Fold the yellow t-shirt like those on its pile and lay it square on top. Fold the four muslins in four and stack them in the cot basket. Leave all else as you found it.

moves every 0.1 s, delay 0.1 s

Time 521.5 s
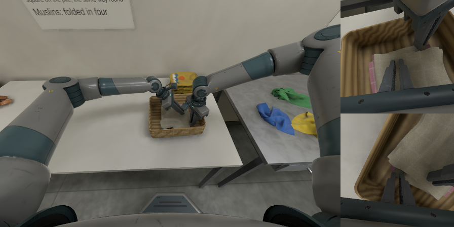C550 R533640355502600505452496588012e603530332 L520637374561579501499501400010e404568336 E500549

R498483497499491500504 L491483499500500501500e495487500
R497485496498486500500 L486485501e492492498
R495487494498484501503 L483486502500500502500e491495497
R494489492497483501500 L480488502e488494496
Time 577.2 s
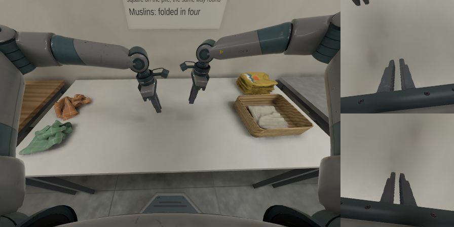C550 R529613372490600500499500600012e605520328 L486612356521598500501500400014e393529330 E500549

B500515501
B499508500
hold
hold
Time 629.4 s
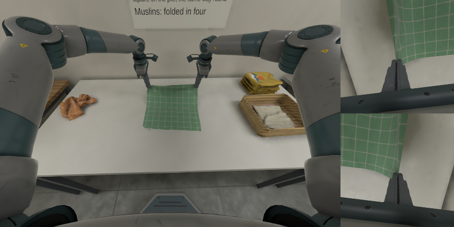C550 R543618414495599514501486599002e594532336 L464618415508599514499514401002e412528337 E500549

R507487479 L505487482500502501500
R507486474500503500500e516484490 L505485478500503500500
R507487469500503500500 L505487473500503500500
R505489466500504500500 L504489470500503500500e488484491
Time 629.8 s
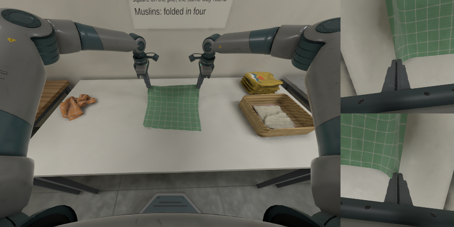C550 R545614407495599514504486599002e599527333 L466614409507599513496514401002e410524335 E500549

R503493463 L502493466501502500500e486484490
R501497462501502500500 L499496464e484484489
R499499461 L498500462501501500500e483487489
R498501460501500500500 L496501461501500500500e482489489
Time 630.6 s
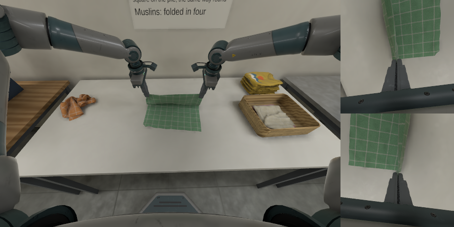C550 R545614382495598518507483598002e612518324 L466614385508598517494517402002e397515328 E500549

R499513464502500499500 L497513465502500500500
R498517465503501499500 L497517465503500500500e486509496
R498521466 L497521466503500500500e485517498
R498523468503500500500 L497523468503500500500e486519499
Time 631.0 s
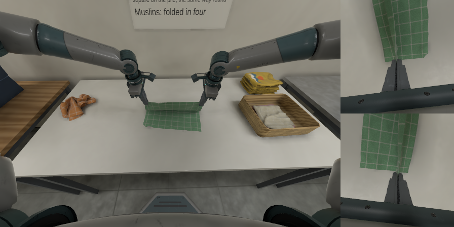C550 R544619371496598521507479598002e615518322 L465619374508598520494520402002e391515325 E500549

R499525469502500500500e510520501 L497524470503500500500
R499525471503500500500e509527503 L497525471
R499526473503500500500 L498525473502500500500
R499526476503500500500 L498526476502500500500
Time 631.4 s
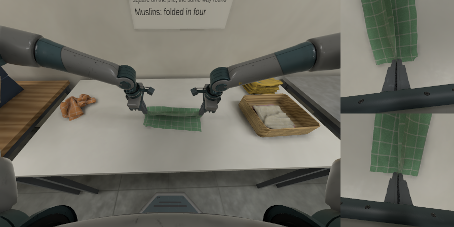C550 R543627361496597524507476597002e618523322 L464627364509597523494524403002e387521324 E500549

R499525480 L498525480503500500500e494527504
R499523483502501500500 L498523484e490533503
R500519488 L498520487502499500500
R500516491502500500500 L499516491
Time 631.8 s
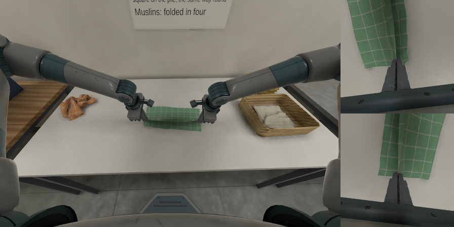C550 R543636355496596527507474596002e619530323 L464636357509596525494526404002e385529325 E500549

R500511494 L499511494
R501507495 L499507496501500500500
R501503497
hold
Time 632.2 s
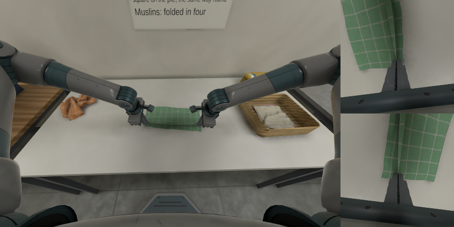C550 R543640353496596528507473596002e619534324 L464640355509596526495527404002e384534326 E500549

L499500499
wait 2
L499498501
L499498503
L499497506
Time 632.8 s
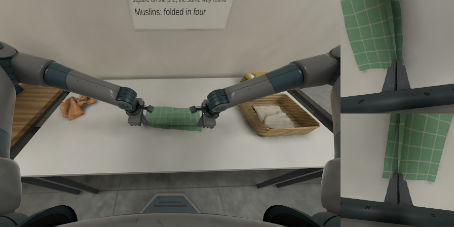C550 R543640353496596528507473596002e619534324 L464640355509596527494527404002e383535326 E500549

L499498507
L498499508
L498500508
L498501507
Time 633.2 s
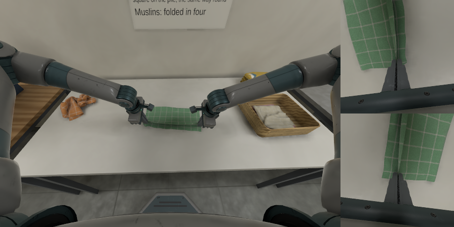C550 R543640353496596528507473596002e619534324 L463640358509596527494527404002e384534326 E500549

L498502505
hold
hold
hold
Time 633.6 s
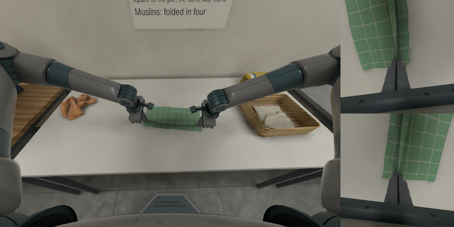C550 R543640353496596528507473596002e619534324 L463640360510596527494527404002e384535326 E500549

hold
R501496501 L499496502
R501491504 L500491505
R502483509499500499500 L501482512499500501500
R502476515498500499500e498480497 L501475518498500501500
R503470521497500500500e496476496 L502468524497500501500
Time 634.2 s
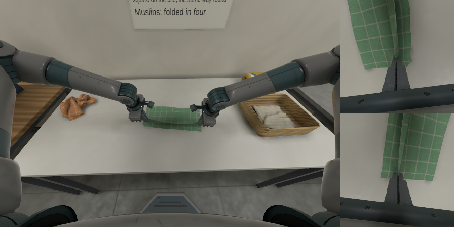C550 R543638353496596528507473596002e619533324 L464639361510596527494527404002e384533326 E500549

R503466526497500500500 L502465528497500501500
R503463530496500500500 L502462531496500501500
R503462532496500500500 L502462533496500501500
R503464535496501500500 L502464536496500501500e515485504
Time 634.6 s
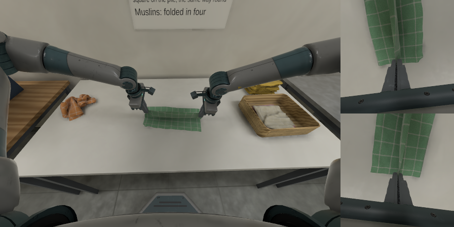C550 R544627362496597523507477597002e619525322 L464627370509597522494523403002e387527326 E500549

R503469537497501500500 L502469537497500501500
R503478539497500500500 L502478539497500501500
R503487540497500500500 L502487540497500501500
R503494541497500500500 L502494541
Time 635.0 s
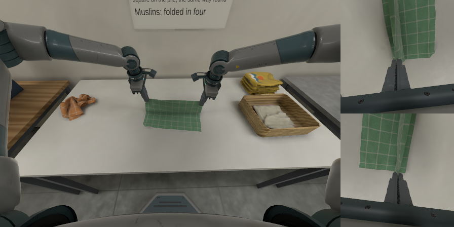C550 R544617375496598519507482598002e616521322 L465617383508598517494518402002e392523328 E500549

R504498541498500500500e482509514 L502497541498500500500e525511515
R503498537499500500500e482508513 L502499537
R503498531499500500500e484507511 L501498531499500500500
R502498522 L501498522
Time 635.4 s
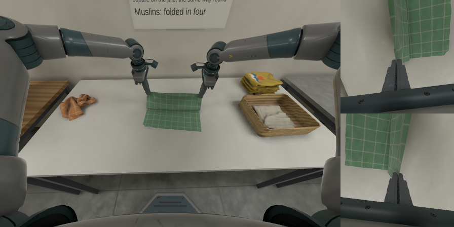C550 R545616388496599515507485599002e611523326 L466616396508599514494514401002e399526332 E500549

R502498514 L500498514
R501498504 L499498505
R500498495 L499498496
R499498486501500500500 L498498486
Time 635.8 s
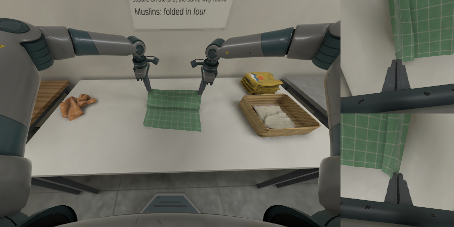C550 R546616394496599514507486599002e608524328 L467616403508599513494514401002e403528334 E500549

R499498478502500500500 L497498478502500501500
R499499470 L496498470
R499499464502500500500 L497499464502500500500e483490490
R498501460502500500500 L497501461502499500500
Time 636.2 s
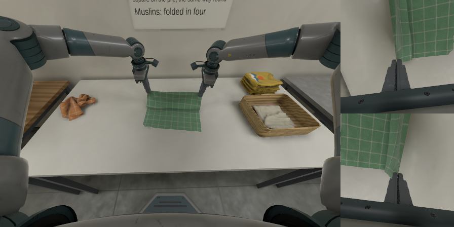C550 R545616388496599516507484598002e611523326 L466616397508599515493515401002e399526332 E500549

R498503460503500500500 L497504460503499500500
R498510460503500499500e509497493 L496510460503500500500
R498517461503500499500e507501496 L496517461503500500500
R498523462503500500500e505504498 L496523463503500500500
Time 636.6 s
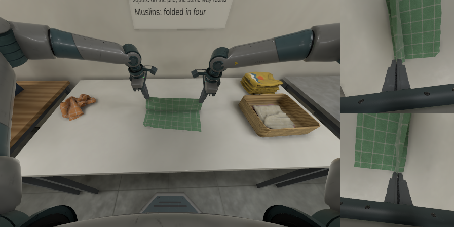C550 R544617376496598520507480598002e616521322 L466617384508598519494519402002e392523328 E500549

R498526464503501500500e506510500 L497526465503500500500
R498528466503501500500e502514503 L497528466503500500500
R498529467503500500500e502517504 L497528467503500500500
R499528471503500500500 L497528471503500500500
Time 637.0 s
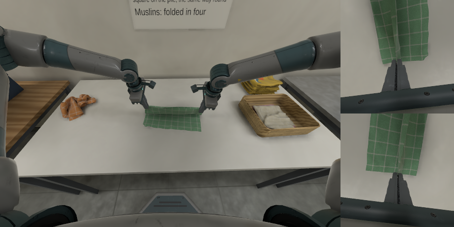C550 R544624365496597523507477597002e618523322 L465624373508597522494522403002e388525326 E500549

R499527474 L497527475503500500500
R499525480502500500500 L497525481
R500521485502500499500e502524505 L498521485502499500500
R500516490e505524503 L498516490
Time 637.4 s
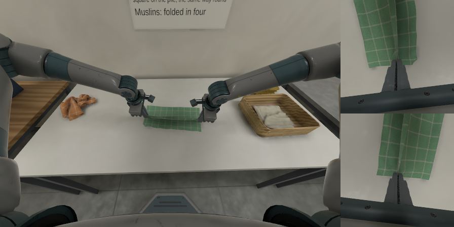C550 R543635355496596526507474596002e619529323 L464635363509596526494526404002e386530326 E500549

R501510493e505521501 L498510494
L498505496
hold
hold
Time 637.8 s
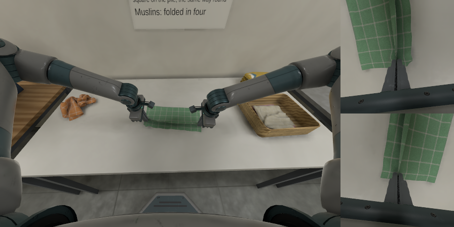C550 R543640353497596527507473596002e620536324 L464640361509596527495527404002e385534327 E500549

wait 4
R501500498
R501500496 L499500500
R501500495
R501500494500500500510 L499500500500500501510
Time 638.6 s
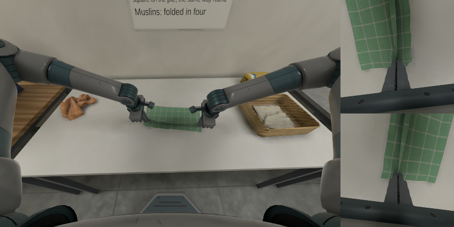C550 R543640352497596528507473596002e620536324 L464640361509596526495527404002e385534327 E500549

R501500494497500500500 L498500497497500501500
R499500493493500501508 L499500494493501501515e505493502
R499500492490500501500 L500500491490501501500
R499500491488500501506 L500500491489500501506
